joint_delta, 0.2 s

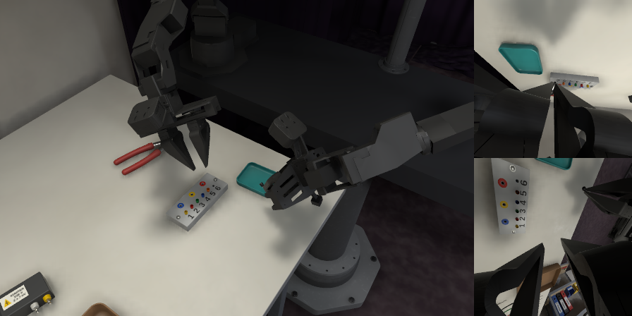R joints 27 27 79 29 55 -12, 514 -145 951, 15 52 -84, -47 78 41, 23. L joints 44 43 67 45 46 -81, 439 -39 885, -1 -70 -72, 99 -12 10, 3. Camera 846 181 1433, -57 -41 -71, -58 82 -1

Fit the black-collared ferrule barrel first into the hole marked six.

R497507496531491491500 L486524477599485437497
